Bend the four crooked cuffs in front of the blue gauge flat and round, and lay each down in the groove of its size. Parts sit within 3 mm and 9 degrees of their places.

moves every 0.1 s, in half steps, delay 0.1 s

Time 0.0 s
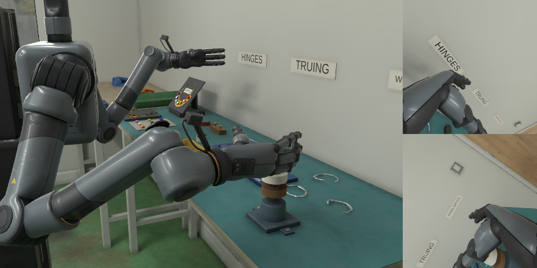C515 R531549431534490594594512467096t517487622i529606624m506607625r482607621e411588418 L507523609553490416415496447096t517513622i529394624m506393625r482393621e406589597

hold
Lm500502500
Lm500519499r501511502
Lm500544486r504542495
Li500501500m500555464r505563468
Lm500541458r504551450
Lm500518470r501523457
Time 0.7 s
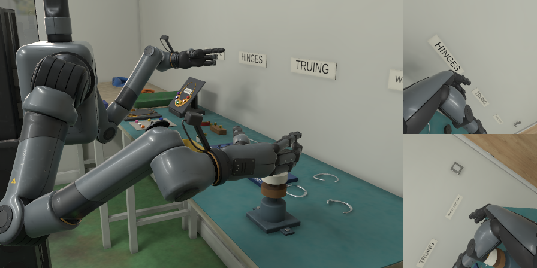C515 R531549431534490594594512467096t517487622i529606624m506607625r482607621e411588418 L507523609553490416415496447071t517513622i529395624m506455586r487460582e406589597

hold
Lm500501494r500501493
Lm500500495r500499495
Rt507504501i500503499m500501500
Rt537526501i501512494m500509498r500504499
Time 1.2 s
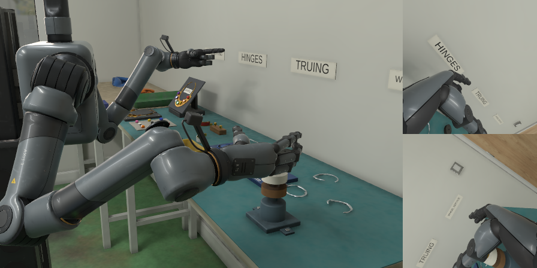C515 R531549431534490594594512467096t518488622i529607623m506607625r482607621e411588418 L507523609553490416415496447071t517513622i529395624m506456575r487460567e406589597

Rt558556488i503527483m500525493r499513495
Rt550581467i504531477m500533487r497527485
Rt511587454i503523481m500529484r497530480
Rt482564463m500520484
Rt481530483i501506494m500509491
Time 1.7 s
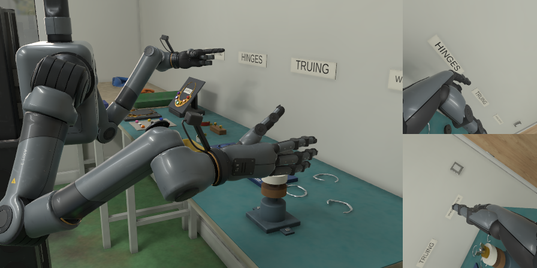C515 R531549431534490594594512467034t573592579i533636604m506647607r479640602e411588418 L507523609553490416415496447071t517513622i529395624m506456575r487460567e406589597

Rt489508497i500502498m500502498r500502498
Rt496492507i498479516m500479514r501489509
Rt491479513i494443527m500426517r505449520
Rt481465511i492421520m500402482r508410498
Rt469457501i494434505m500426458r507416459
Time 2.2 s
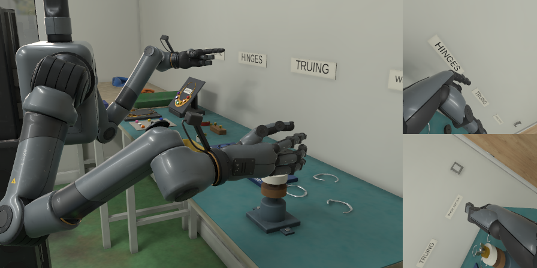C515 R531549431534490594594512467000t554581587i527586628m506575619r484586619e411588418 L507523609553490416415496447071t517513622i529395624m506456575r487460567e406589597

Rt472466494i497462496m500468461r503454452
Rt481478493i499484496r500489470
Rt490491495m500498493r500498491
Rt490495496m500500495r500500494
R500494500t490497495i501507503m500500496r500500496 L500494500
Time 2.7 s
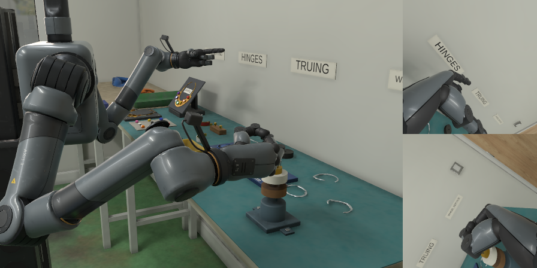C515 R531549431534490594594512467000t535547586i523538620m506544577r487540569e411588418 L507523609553490416415496447071t517513622i529395624m506456575r487460567e406589597

R500482500t490497496i501510504e500482500 L500482500e500482500
R500466500t491497495e499464501 L500466500e499464499
R500454500t491496496e500456500 L500454500e500456500
R500448500t491496495i501509504e502456496 L500448500e504456504
R500452500t491496496i501510504e502458496 L500452500e503458503
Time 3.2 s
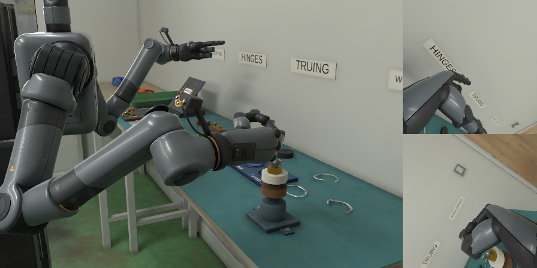C515 R531539431534490594594512467000t529543583i523546623m506544575r487540567e411579418 L507513609553490416415496447071t517513622i529395624m506456575r487460567e407580598

R500460500t496499497e500460500 L500460500e499460501
R500460500e499460501 L500460500e497460500
R499462501t499501499e499460501 L497462500e497460497
R499472501e497462506 L499472501e495464491
R500488500
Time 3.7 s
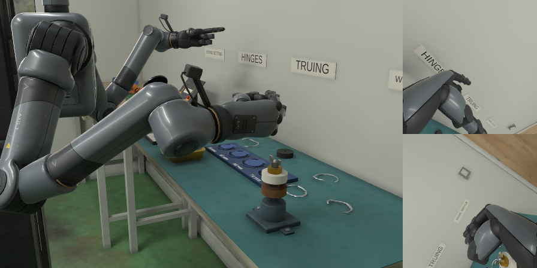C515 R531529431534490594594512467000t525543581i524548624m506544575r487540567e411568418 L507502609553490416415496447071t517513622i529395624m506456575r487460567e406569598

Rt499501499i500499500
hold
Rt499501500
Ri500499500 L499498499
R500500500497498500500 L502502496t500497501i499508502
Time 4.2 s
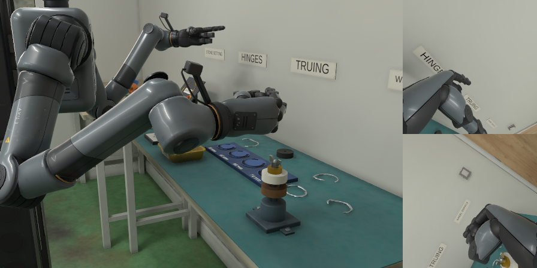C515 R531529431534490594594512467000t523544581i524547624m506544575r487540567e411568418 L507502609553490416415496447071t517513622i529395624m506456575r487460567e406569597

R510508502489494502500 L512520483507506505500t500492502i499513502
R524516505476488506500 L524538467515512508500t500488501i499515498
R531518507466482507500 L539556451529520511500t500490501i499511495
R532518508457478507500 L546568441540526514500t500490498i499510489
R532516508450476505500 L545566439549530515500t500489491i499511486
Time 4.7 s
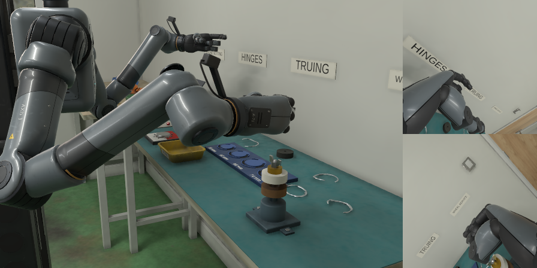C515 R536534432521516597597509478000t523544581i524548624m506544575r487540567e420562408 L514515598540512409409499460046t517499624i527416619m506456575r487460567e408566601

R529514508448476502500 L542560442552532512500t500488486i499511490
R525514509448476499500 L540556446553532508500t500489486i499510495
R524514511448474497500 L539554448555532504500t500490492i499509499
R524512511449474492500 L536552448555532498500t500490497i499511500
R525512512449476490500 L535550449555532495500t500490499i499505500
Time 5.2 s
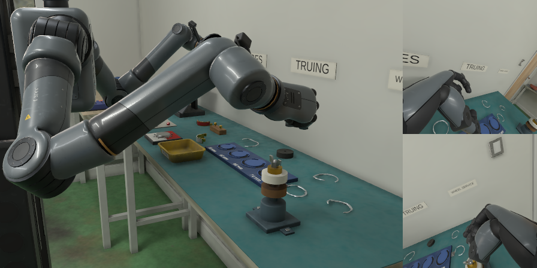C515 R543539434500561579600501499000t523544581i524548624m506544575r487540567e435549396 L524533583511559420401507492019t517481608i526433609m506456575r487460567e419556611

R522512512450476487500 L532548449553532492500t500490500i500504500
R519514512450476484500 L532548449553532486500t500495500i500501499
R519514512451476480500 L530552447550532481500t500500498i499507497m500500499r500500499
R521514514454474477500 L532552446549532476500t500504500i500501500m500499500r500501500
R519516515456474476500 L530554445548532472500t500498500m500500501r500500501
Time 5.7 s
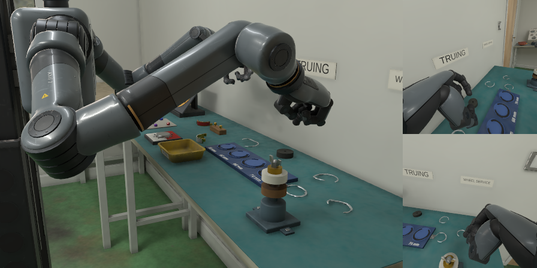C515 R549545436498591542596490525000t523544581i524548624m506544575r487540567e445539392 L532548570502590456406516529009t517474607i525440608m506456575r487460566e430550611

R518518513457476471500 L529558443546532471500m500500501r500500501
R518520513460476469500 L531564439542532466500t500497500i500501500
R519520512462476467500 L532568438538532465500t501492497i499509496m500500497r500500497
R521522514464478467500 L534572436533528464500t500499500i500499500m500500499r500500499
R521524511470480471500 L534570439527524467500i500497501
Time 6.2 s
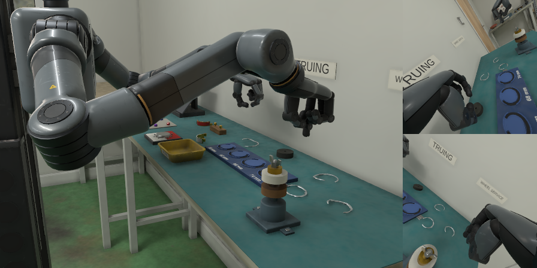C515 R555551438520598507583479552000t523544581i524548624m506544575r487540567e446536391 L542567555524597490427525563002t518467606i525442607m506456574r487460566e435553606

R521524511477484472500 L529562449519520474500m500500501r500500501
R519522509482488478500 L523548460512514481500
R511512506491492487500 L512528478
hold
L499500501499500499500
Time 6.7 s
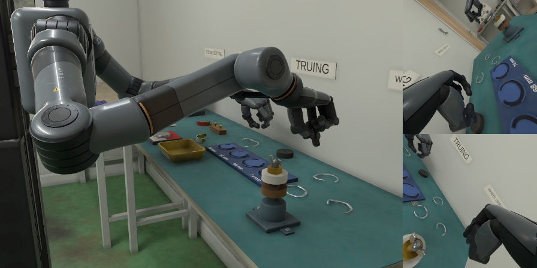C515 R560555440535593496573475564000t523544581i524548624m506544575r487540567e446538392 L548577546537593496438528573007t517470608i525438609m506456575r487460566e436556601

L499498501
hold
B500500499
B500500491
B500500477
R499500496 L500498497 B500500459
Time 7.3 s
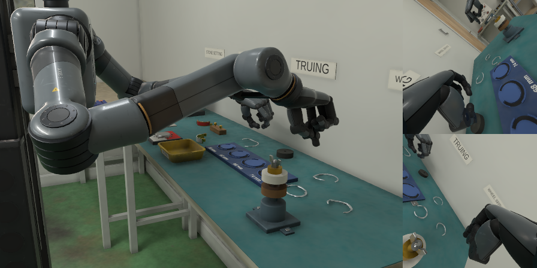C515 R559555438535593496574475563000t523544581i524548624m506544575r487540567e443538391 L548577544537593495439528574007t517470608i525438609m506456575r487460566e438556600

L500498494 B500500445
B500500436
R497500497 L499500496 B500500432
B500500431
B500500434
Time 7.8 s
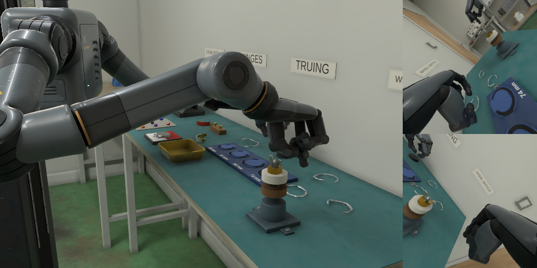C515 R539555402534593488586475545000t523544581i524548624m506544575r487540567e414538382 L553577508535593487457528586007t517470608i525438609m506456575r487460566e460556587

B500500442
B500500454
R501500501 L500500503 B500500468
B500500484
R504498504 L501500507
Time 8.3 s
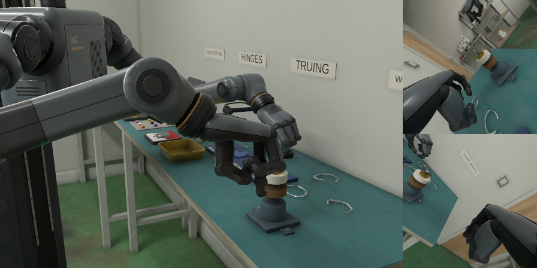C515 R518555377531593483592475528000t523544581i524548624m506544575r487540567e395538381 L551577479532593481473528592007t517470608i525437609m506456575r487460566e472556575

hold
hold
R500500500
hold
hold
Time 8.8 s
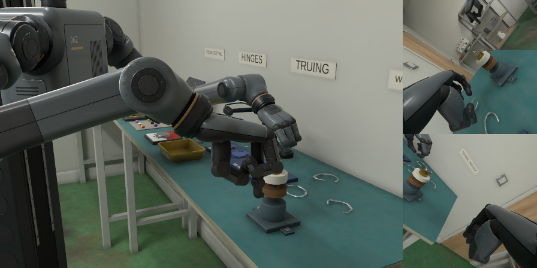C515 R519555378531593482593475528000t523544581i524548624m506544575r487540567e396538381 L551577480532593481473528592007t517470608i525437609m506456575r487460566e472556576

hold
L520512492507500513500
L540524482514498527500
L548528475520498536500
L545530478521498538500
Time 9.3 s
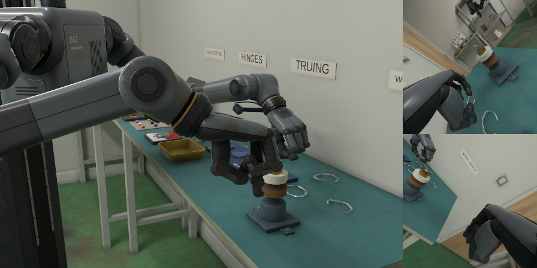C515 R519555378531593482593475528000t523544581i524548624m506544575r487540567e396538381 L558582477516598490469514594007t517470608i525438609m506456575r487460566e482549566

L530534486519498529500
L517538492511498517500
L507526499505500509500
hold
hold
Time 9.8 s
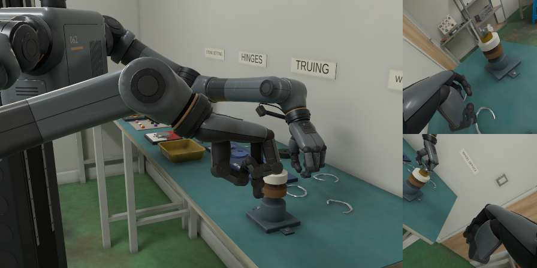C515 R519555378531593482593475528000t523544581i524548624m506544575r487540567e396538381 L562589475500600500468499595007t517470608i525437609m506456575r487460566e488542555

L500500500
L500502500
L500516500
L500532500
L500544500
L500550500
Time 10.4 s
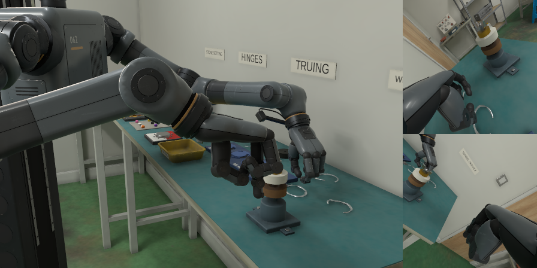C515 R519555378531593482593475528000t523544581i524548624m506544575r487540567e396538381 L562595475500600500467500595007t517470608i525437609m506456575r487460566e487544553

L499550499499502499500
L499546499
L500538500
L501526501
L500516500
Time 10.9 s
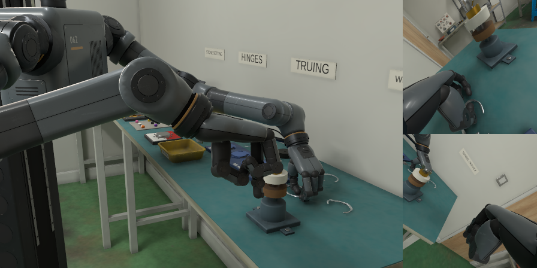C515 R519554378531593482592475528000t523544581i524548624m506544575r487540567e396538381 L562605475501600499468501595006t518470607i525437609m506456575r487460566e486545550

hold
hold
L500512500
L500508500t500497501i500502501
Lt500495501i500504501
Li500504501
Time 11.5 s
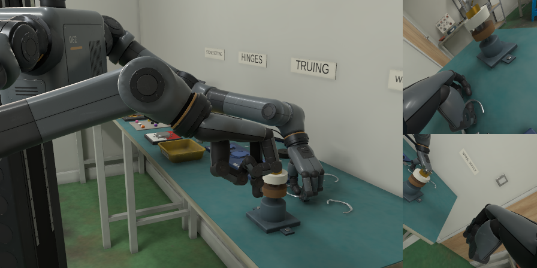C515 R519555378531593482592475528000t523544581i524548624m506544575r487540567e396538381 L562605475501600499468501595005t518469607i525438609m506456575r487460566e486545550

Li500505500
Li500505500
Lt500498500i500505500
L498508504i500505500
R503502500 Lt500497500i500505500
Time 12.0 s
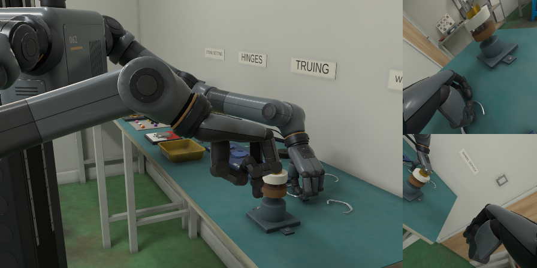C515 R519555378531593482593475528000t523544581i524548624m506544575r487540567e396538381 L562605475501600499468501595000t518465607i525444609m506456575r487460566e486545550

Li500505500
R501500501 Lt500497500
Lt500501500i500501500
Lt500498499i500503498m500500499r500500499
Lt501494497i500506496m500500497r500500497
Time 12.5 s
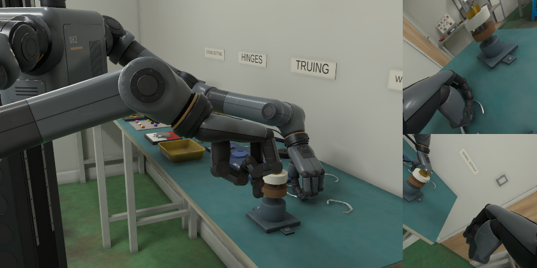C515 R519555378531593482593475528000t523544581i524548624m506544575r487540567e396538381 L562605474501600499468501595000t518463607i524448609m506456575r487460566e486545550

Lt501492496i499508495
Lt501493497i499507496m500500497r500500497
Lt501497499i500505498m500500497r500500497
Lt501499500i500503499m500500497r500500497
R500500500 Lr500499498
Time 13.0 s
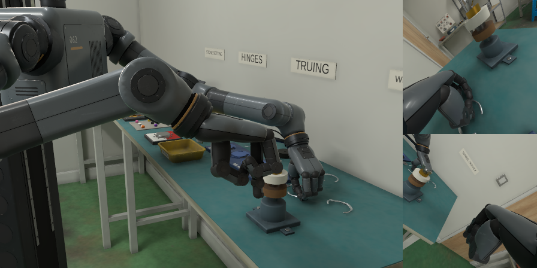C515 R519555378531593482593475528000t523544581i524548624m506544575r487540567e396538381 L562605474501600499468501595000t517462606i524448608m506456570r487460562e485545550

Lr500499500
hold
L498500504
L498490504
L500478503
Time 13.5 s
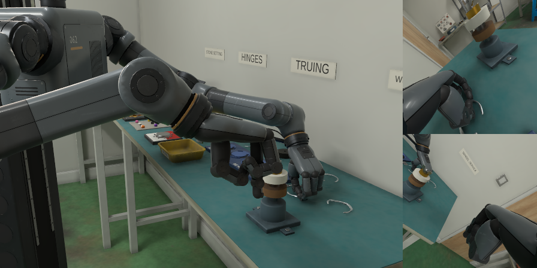C515 R519555378531593482593475528000t523544581i524548624m506544575r487540567e396538381 L562605475500600500468500595000t517462607i524448609m506456569r487459561e485545551

L500470500
L500468500
L500474500
L500484500
hold
